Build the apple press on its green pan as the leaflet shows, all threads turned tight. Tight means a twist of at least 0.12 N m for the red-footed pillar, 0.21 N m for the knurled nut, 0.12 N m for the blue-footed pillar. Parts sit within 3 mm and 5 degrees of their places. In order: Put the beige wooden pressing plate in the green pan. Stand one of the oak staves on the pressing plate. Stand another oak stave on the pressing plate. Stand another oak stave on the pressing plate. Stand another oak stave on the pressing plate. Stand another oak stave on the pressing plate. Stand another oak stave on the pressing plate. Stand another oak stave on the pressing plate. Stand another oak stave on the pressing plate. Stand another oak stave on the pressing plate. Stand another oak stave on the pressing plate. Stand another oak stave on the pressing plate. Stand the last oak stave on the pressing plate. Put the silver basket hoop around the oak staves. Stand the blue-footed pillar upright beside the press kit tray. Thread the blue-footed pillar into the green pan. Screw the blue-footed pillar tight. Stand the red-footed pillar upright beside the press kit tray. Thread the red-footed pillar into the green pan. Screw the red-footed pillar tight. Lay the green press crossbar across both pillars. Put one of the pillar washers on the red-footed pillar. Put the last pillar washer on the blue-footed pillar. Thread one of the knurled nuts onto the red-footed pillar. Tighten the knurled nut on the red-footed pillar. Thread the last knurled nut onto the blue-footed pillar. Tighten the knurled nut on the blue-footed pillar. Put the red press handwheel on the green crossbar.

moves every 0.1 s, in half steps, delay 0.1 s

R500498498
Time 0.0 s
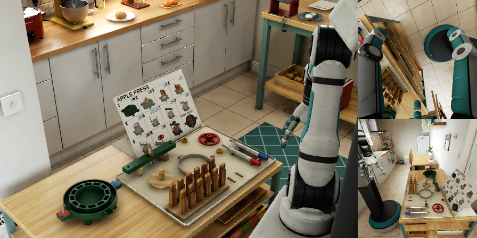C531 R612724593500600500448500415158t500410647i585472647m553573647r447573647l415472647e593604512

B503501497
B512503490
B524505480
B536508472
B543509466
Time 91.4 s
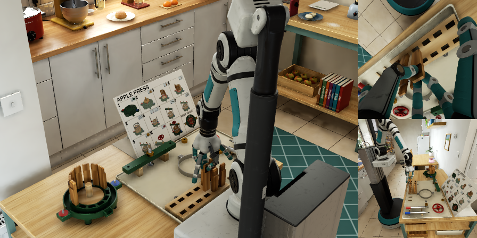C531 R526764608500600500430500571006t500489646i599468640m507509646r494509647l400468640e542621549

R394462474500520500500i493502504
R378470471500524500500i494502503l503501502
R374476470500526500500
R374482470500528502500
R374486470500528502500
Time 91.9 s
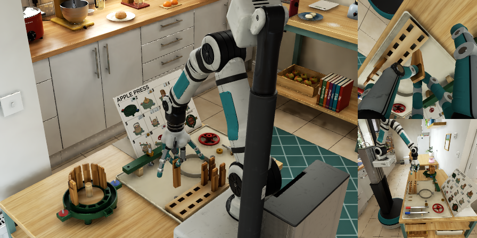C531 R496755601501600501446500584006t500489646i590471645m507509646r494509647l405469643e532618541

R372490470500530502500
R372492470500532502500
R372494472500534502500
R374496472500534504500
R374498470500536504500
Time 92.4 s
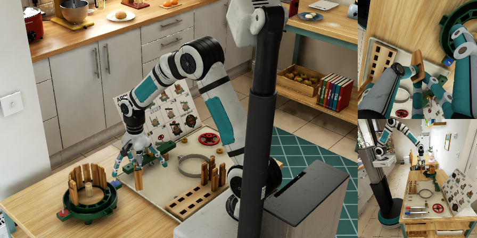C531 R460753594501600501474500596006t500489646i590471645m507509646r494509647l406469643e517623539

R374500470500538502500
R374504472500538502500i499500500r506490494l499500499
R374508472500540502500
R382514473500538502500l500500499
R398522476500534502500r506489493l502501501
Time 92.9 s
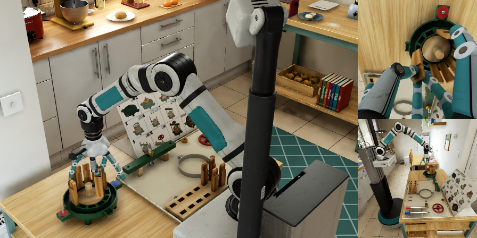C531 R425754586501600500509499600006t500489646i589471645m507509646r494509647l405469643e500635539

R429528483500526504500l504501502
R467530493
R494522499500504502500
Rl502501501
R502498500
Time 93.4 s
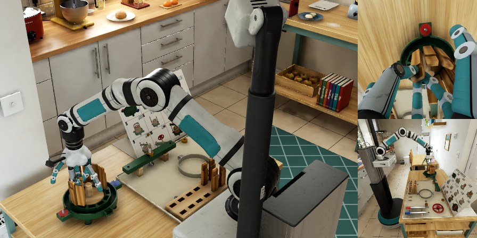C531 R412761583500600500525500597006t500489646i589471645m507509646r494509647l409470645e489647539

hold
hold
R504498500
hold
R506498503
hold
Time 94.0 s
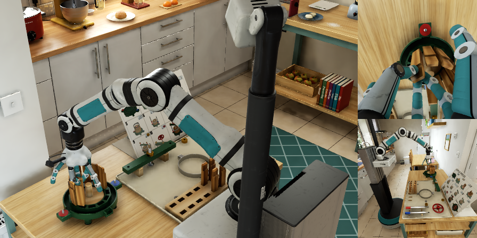C531 R412761583500600500525500597006t500489646i589471645m507509646r494509647l410471645e489647539

hold
hold
R504500498502498500500
R506506499502494500500
R504508498
R504512500
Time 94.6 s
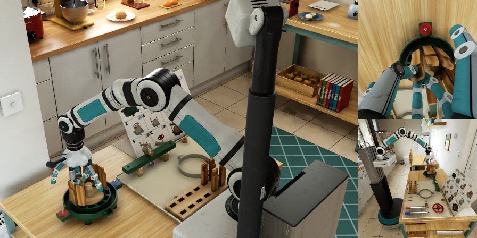C531 R413762583500600501523499597006t500489646i589471645m507509646r494509647l410471645e489647539

R504520500
R504528500
R502524498
R502514500
R504506500
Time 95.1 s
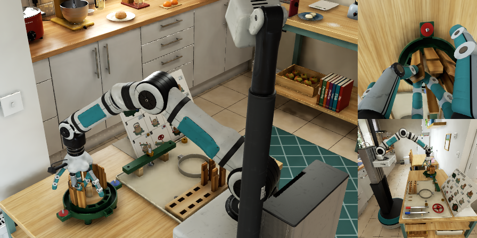C531 R413768583500600501522499598006t500489646i589471645m507509646r494509647l410471645e487650540

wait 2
Rt500506497m497495497r503494497
Rt500501500m500499500r500499500
Rt500499500m500501500r500501500
Rm500501500r500501500
Rt500500499m501501499r499501499
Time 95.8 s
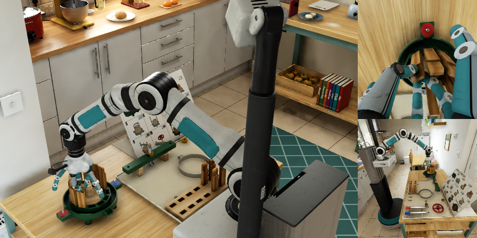C531 R413769583500600501522499598009t500487647i589471645m507510647r493510647l410471645e487650540

Rt500499499i502500499r499501499l498500499
Rt500495499i503499499m503504499r496504499l497499499
Rt500493500i513496493m504505501r495506500l488496493
Rt500495500i516495491m503504501r497504500l487495492
Rt500498501i515495490l488496492
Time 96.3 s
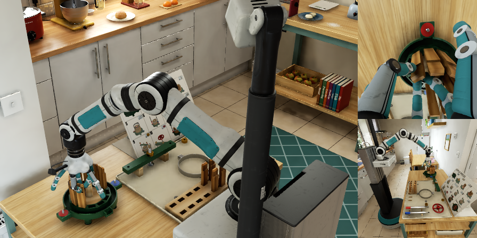C531 R413769583500600501522499598021t500482646i597468641m511514646r489514646l403469641e487650540

R502488500i511497491l489496492
R504472500i505499496l492497493
R520448506500508500500i507498494l494498495
R545424514500520500500
R574416527500534500500i503499497l496499496
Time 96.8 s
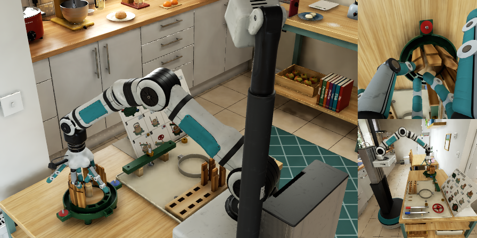C531 R415762584500600501526499596023t500481647i611464631m511515647r489515646l390464632e489647539

R603428538500546500500l498500498
R620446545498556500500i501499498l499500499
R626460548498562500500i503499497
R628472548500564498500
R630482548500566498500
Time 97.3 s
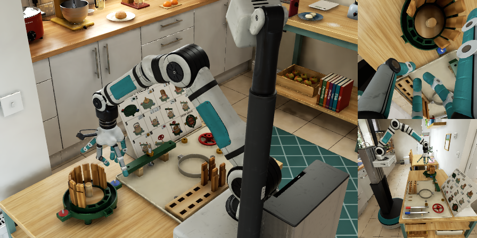C531 R444746595499600501568500573023t500481647i611464631m511515647r489515646l387464629e508629539

R632488548500568500500
R634494549500568500500i502499498
R632500548500570498500
R630508548498570498500i501499499
R630514548500570500500
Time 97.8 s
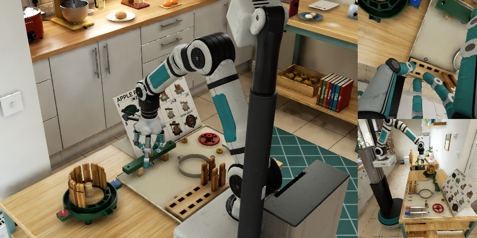C531 R479745608500600500599500517023t500481647i613463629m511516647r489515646l387464629e525621541

R630520546500572500500
R628528546500570498500
R624540546500568498500
R617558543500566498500
R607574540500560498500
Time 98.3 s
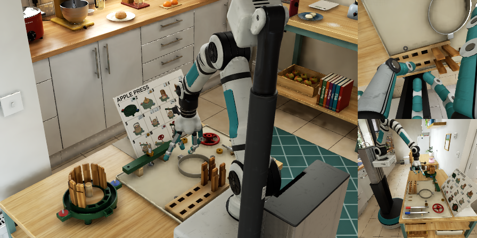C531 R513753620499600500588500453023t500481647i613463629m511516647r489515646l387464629e537621548

R580586529502544498500
R545588516502524498500
R518574506502510498500
R506554501
R500530496
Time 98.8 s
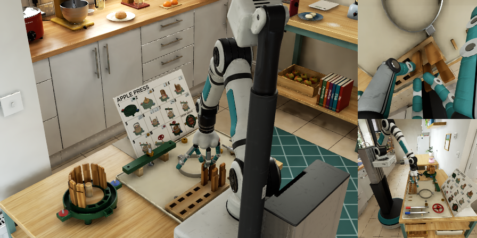C531 R528774626500600500571500430023t500481647i613463629m511516647r489515646l387464629e541631563

R500510496
R500500498
hold
hold
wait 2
R498498496
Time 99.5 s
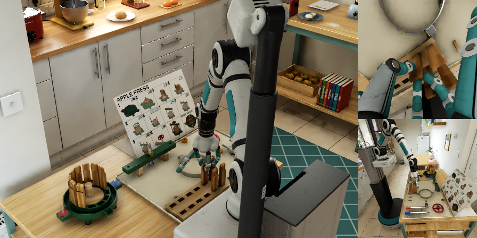C531 R528777626500600500571500430023t500481647i613463629m511516647r489515646l387464629e540634565

R496498496
hold
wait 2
Rt500504500m498498500r502498500
Rt500506500m497496500r503496500
Rt500506500m497496500
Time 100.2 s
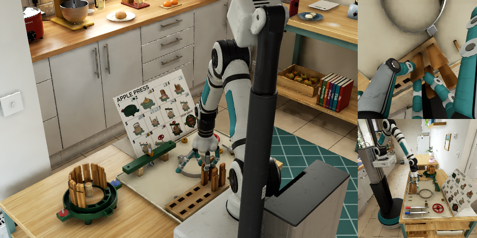C531 R527777626500600500571500430021t500482647i613463629m511515647r489515646l387464629e540634565

Rt500506500m497496500r503496500
Rt500506500m497496500r503496500
Rt500506500m497495500r503496500
Rt500503498m499497498r501498498
Rt500508494i498501502m496494495r504494495l503501503
